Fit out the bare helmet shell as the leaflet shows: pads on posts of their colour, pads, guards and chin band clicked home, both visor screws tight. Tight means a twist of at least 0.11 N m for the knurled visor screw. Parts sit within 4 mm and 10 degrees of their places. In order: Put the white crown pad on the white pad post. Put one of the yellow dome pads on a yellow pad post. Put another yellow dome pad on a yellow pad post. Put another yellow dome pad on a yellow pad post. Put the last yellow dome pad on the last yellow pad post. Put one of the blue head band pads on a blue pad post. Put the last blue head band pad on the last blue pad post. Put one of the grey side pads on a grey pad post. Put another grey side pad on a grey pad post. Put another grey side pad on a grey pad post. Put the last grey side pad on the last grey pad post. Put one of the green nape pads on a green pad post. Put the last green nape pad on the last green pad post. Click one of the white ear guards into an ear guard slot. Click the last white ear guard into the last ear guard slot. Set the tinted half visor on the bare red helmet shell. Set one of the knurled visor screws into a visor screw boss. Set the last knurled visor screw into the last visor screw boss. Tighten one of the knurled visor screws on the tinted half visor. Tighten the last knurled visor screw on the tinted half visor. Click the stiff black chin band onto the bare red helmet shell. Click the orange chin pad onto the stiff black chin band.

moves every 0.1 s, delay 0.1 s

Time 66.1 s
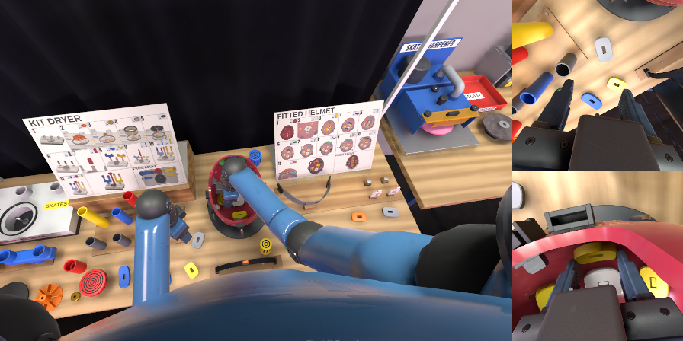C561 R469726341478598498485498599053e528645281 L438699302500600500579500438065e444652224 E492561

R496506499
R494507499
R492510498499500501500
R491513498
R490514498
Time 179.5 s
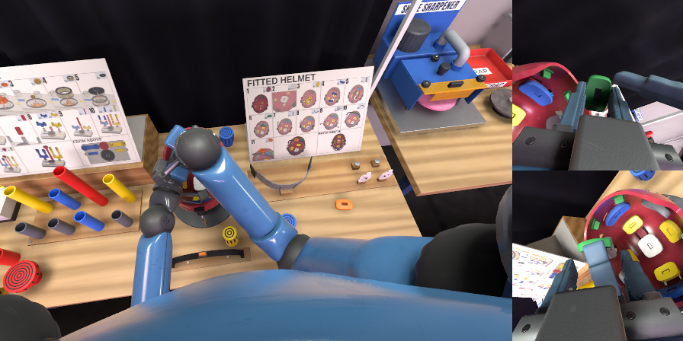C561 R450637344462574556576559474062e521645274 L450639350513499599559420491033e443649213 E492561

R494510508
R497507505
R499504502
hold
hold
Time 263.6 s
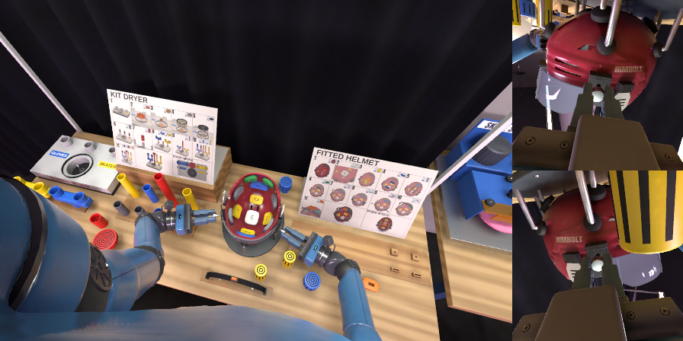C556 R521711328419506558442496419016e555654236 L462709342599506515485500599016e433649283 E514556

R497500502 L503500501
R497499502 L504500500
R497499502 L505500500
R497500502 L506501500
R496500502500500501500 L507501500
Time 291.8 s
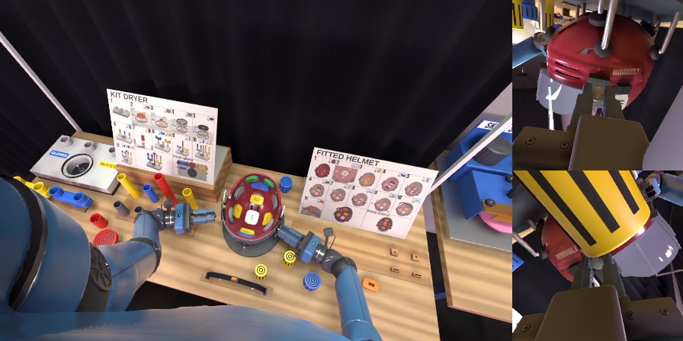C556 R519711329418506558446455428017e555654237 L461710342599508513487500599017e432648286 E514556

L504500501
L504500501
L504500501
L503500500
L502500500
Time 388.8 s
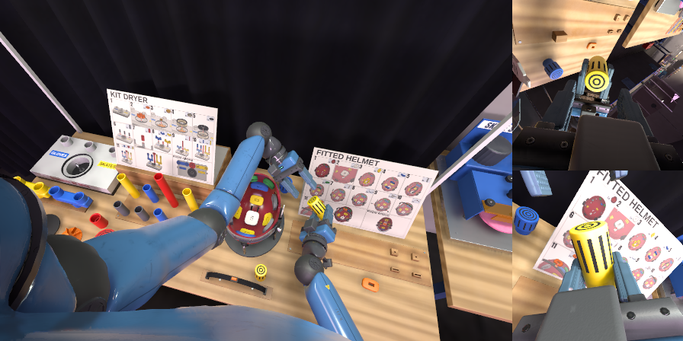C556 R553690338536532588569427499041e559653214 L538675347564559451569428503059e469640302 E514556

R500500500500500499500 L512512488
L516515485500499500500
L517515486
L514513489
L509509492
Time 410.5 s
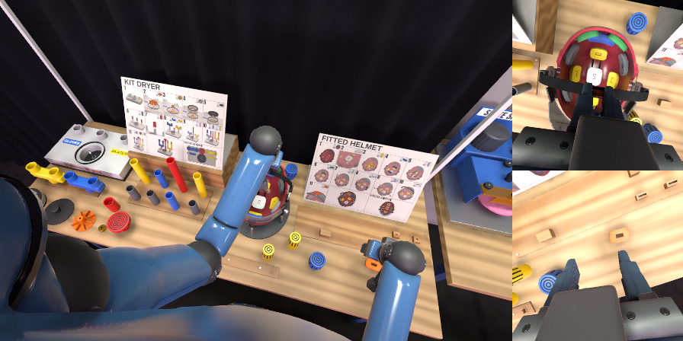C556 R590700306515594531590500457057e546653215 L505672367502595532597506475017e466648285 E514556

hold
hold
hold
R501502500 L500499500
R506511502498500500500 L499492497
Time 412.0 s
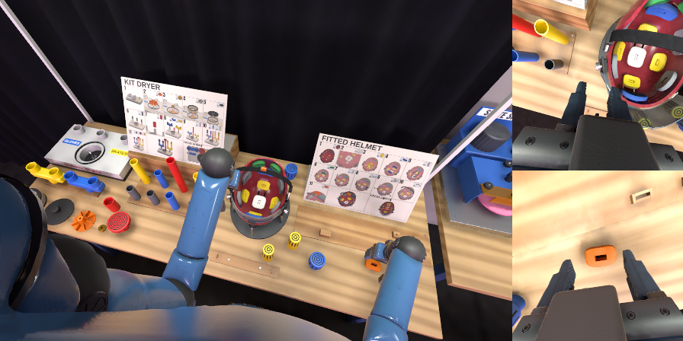C556 R606731308506599515593500462069e557654236 L471678352497595531598508484032e451654263 E514556

L467519483502494495500
R500500500 L474515484501495496500
L480510485500495497500
L489505491
hold
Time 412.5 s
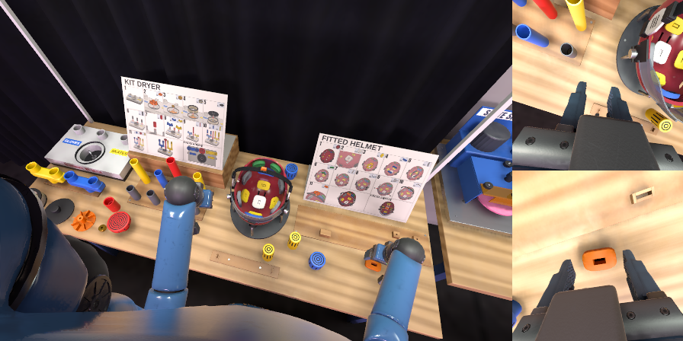C556 R606733309506599516592500462069e558654237 L454687342502594534600500494032e448654245 E514556

hold
L501500500
R500502500
R499510498500501500500
R499517497501502500500
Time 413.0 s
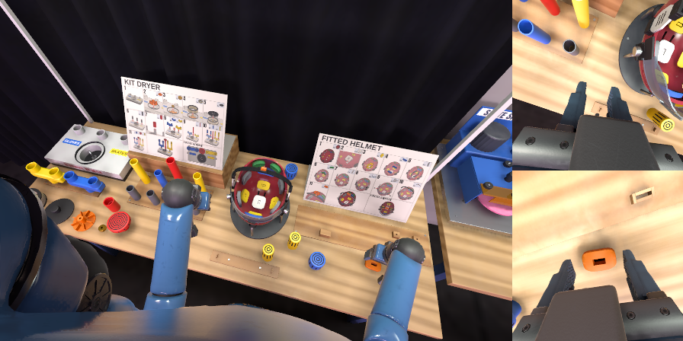C556 R606734308506599515592500462069e558654237 L453688341502594534600500495032e448654244 E514556

R499518498
R500514500
R500508500
hold
hold
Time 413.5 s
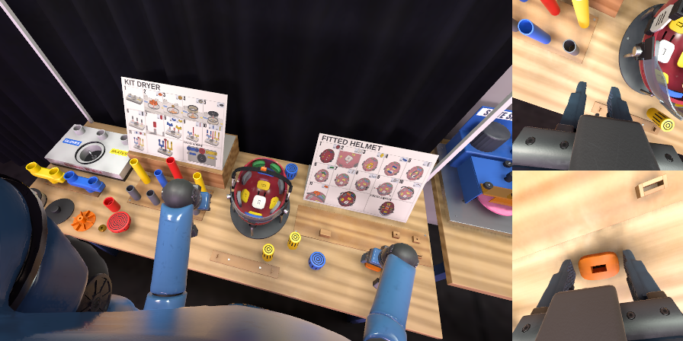C556 R606741308507598516592500460069e559654238 L453688341502594534600500495032e448654244 E514556

hold
R500500500500500500460
R500500500500500500460
R500500500500500500460
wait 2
R500499500500500500460
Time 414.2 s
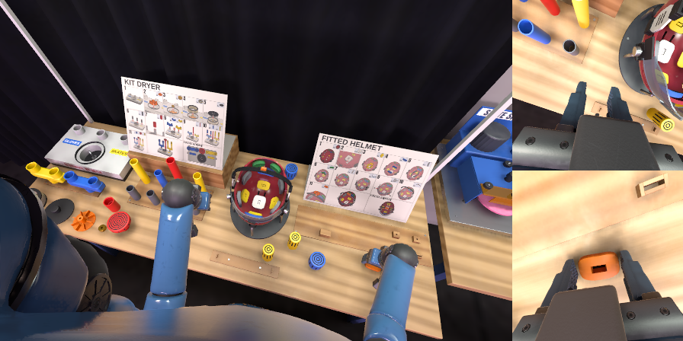C556 R606742308507598516592500460056e559654238 L453688341502594534600500495032e448654244 E514556

R500499500500500500490
R500500500500500500490
R499495501500500500490
R497485502
R489478507500498500500
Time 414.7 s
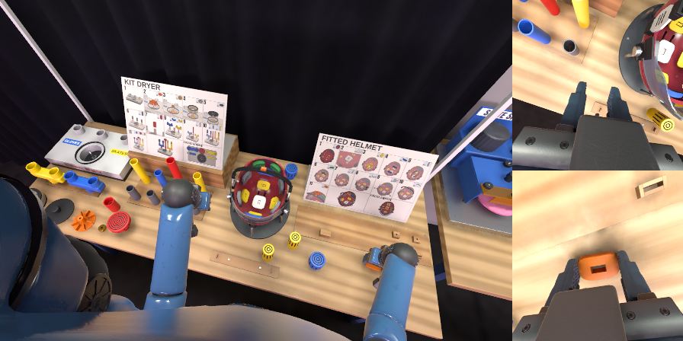C556 R606740308507598516592500460055e559654238 L453688341502594534600500495032e448654244 E514556

R478474516500496501500
R468472523501495502500
R461470527501494503500
R458469529500494503500
R458468529499494502500
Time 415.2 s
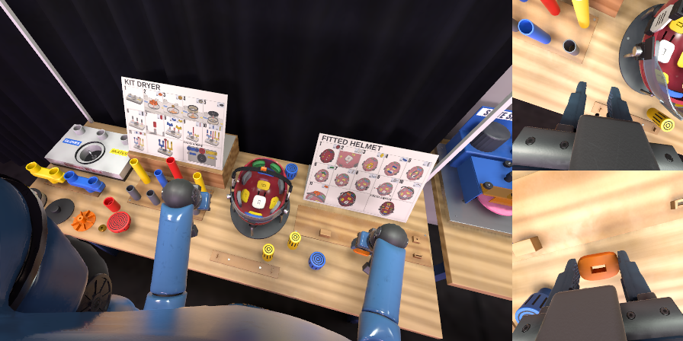C556 R590724319503598517595503468055e556654236 L453688342502594534600500495032e448654244 E514556

R458467528499495502500
R458467526500496503500
R458466526500496503500
R458466525499496502500
R458465525
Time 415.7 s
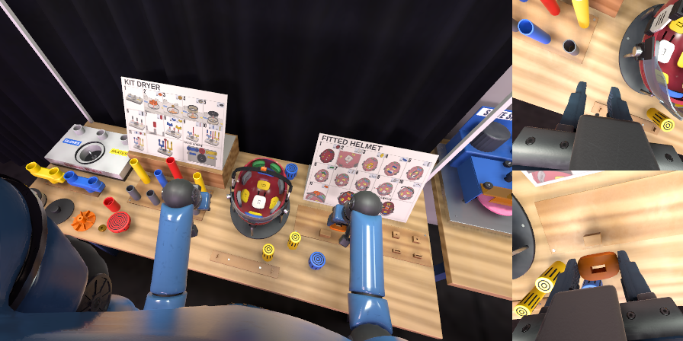C556 R567706334498599516597505476055e556653244 L453688342502594534600500495032e448654244 E514556

R458465525499498501500
R458465524498499501500
R459465524
R459465523
R458466523
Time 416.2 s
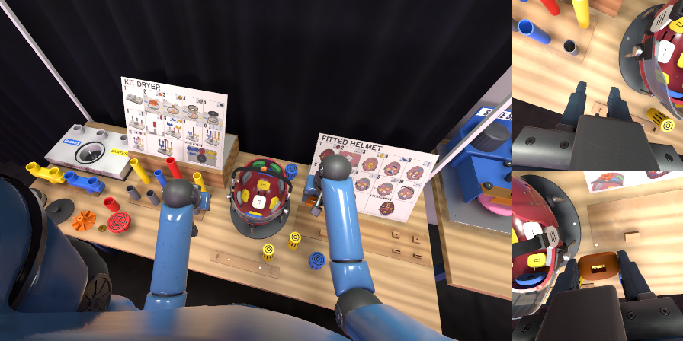C556 R543687347497599514597506478055e552649260 L453688341502594534600500495032e448654244 E514556

R458467524499500500500
R457467524499501500500
R457470523500502500500
R458475523501502500500
R461481521
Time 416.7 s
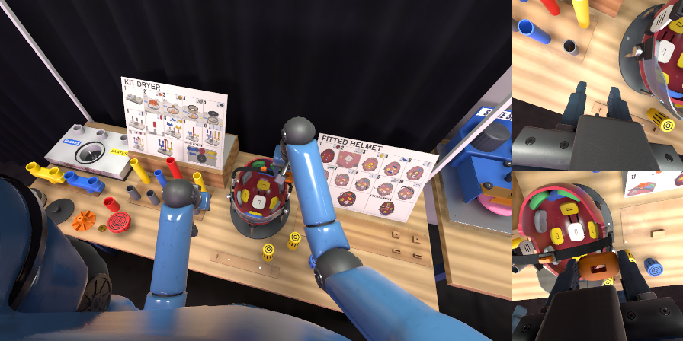C556 R520669360498599513597505476055e541639278 L453688341502594534600500495032e448654244 E514556

R465488518501501500500
R473497513
R483506508501500500500
R491509504
hold
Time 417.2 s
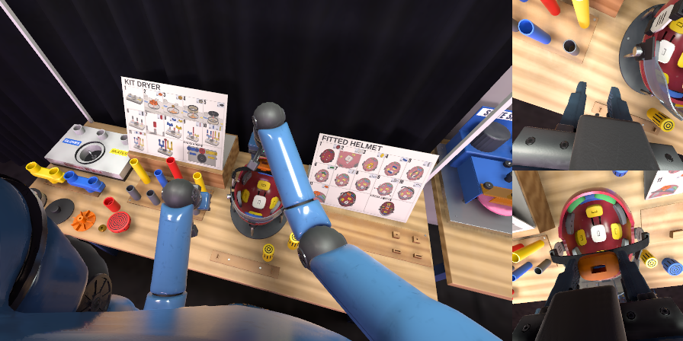C556 R505667368499599514597504475055e532631287 L454688341502594534600500495032e448654244 E514556

hold
hold
hold
R501506500
R501511500
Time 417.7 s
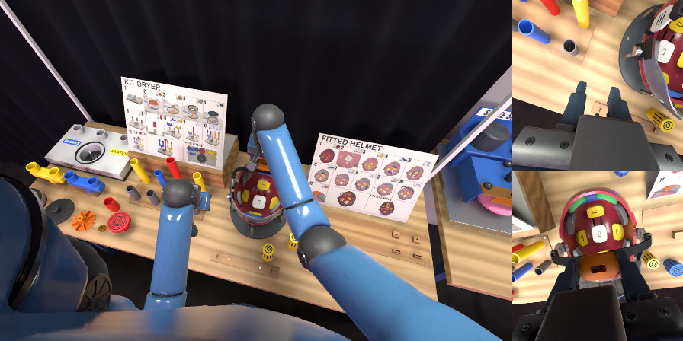C556 R504668368499599514597505475055e532631287 L453688342502594534600500495032e448654244 E514556

R501512500
R500509500
R500506500501500501500
R500502500
hold
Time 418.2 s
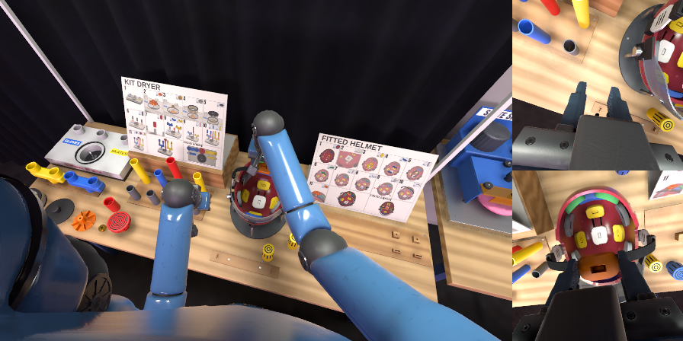C556 R505673368498599515597506475055e532632286 L453688342502594534600500495032e448654244 E514556

hold
R500504500
R500507500
R500510500
R500513501
R500515501
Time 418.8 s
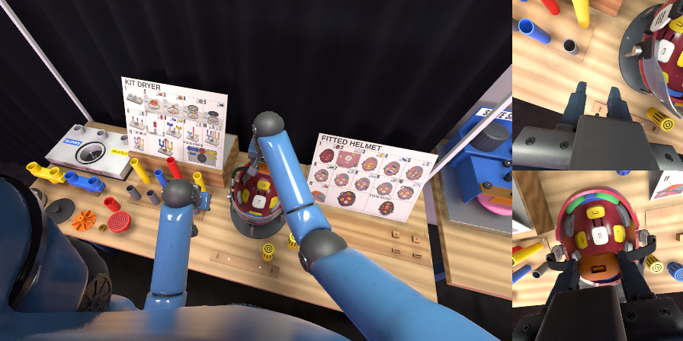C556 R504673369498599516597506475055e533632287 L453688342502594534600500495032e448654245 E514556

R500518501
R500521502
R500523502
hold
R500517501
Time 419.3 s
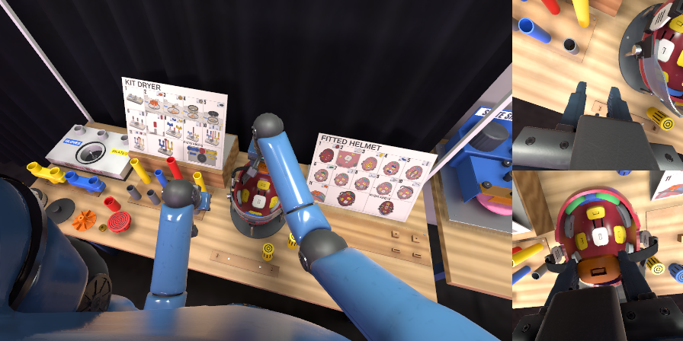C555 R504675370498599516597506475056e532632288 L453688342502594535600500495032e448654246 E514556

R501513501
R501508500
R501504500
R501500500
R501496500
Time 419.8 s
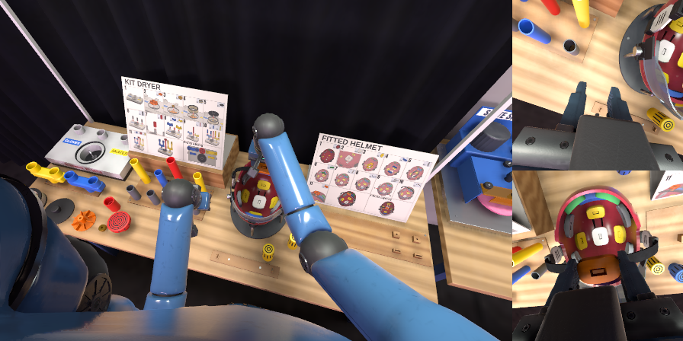C556 R505675368498599516597506475055e533632286 L453688342502594534600500495032e448654244 E514556

R501493499
R500492499
hold
hold
hold
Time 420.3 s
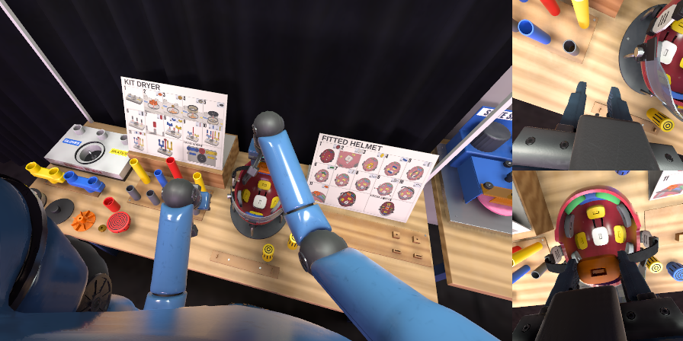C556 R505673368498599515597505475055e533632286 L453688341502594534600500495032e448654244 E514556

hold
R500498500500500500510
R500498500500500500506
hold
hold
hold
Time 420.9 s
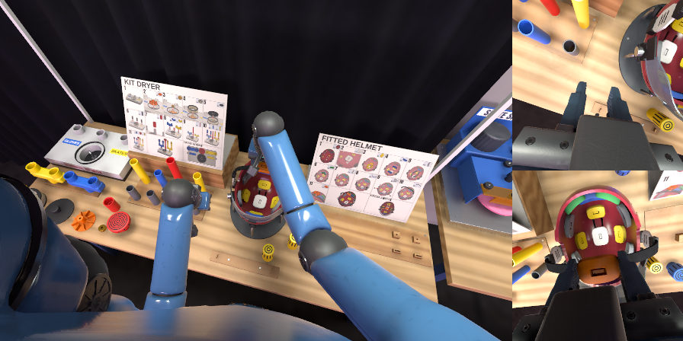C556 R505673368498599515597505475059e533632286 L453688341502594534600500495032e448654244 E514556

hold
R501499499
R502491499
R505483498
R518485492498499501500
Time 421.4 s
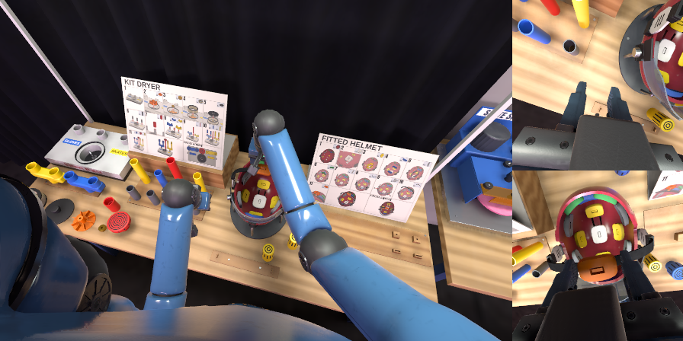C556 R505671368498599515597505475061e533632286 L453688341502594534600500495032e448654244 E514556

R532492485498497502500
R542503480500495502500
R547513477504493501500
R547520478507491499500
R547523481509491497500
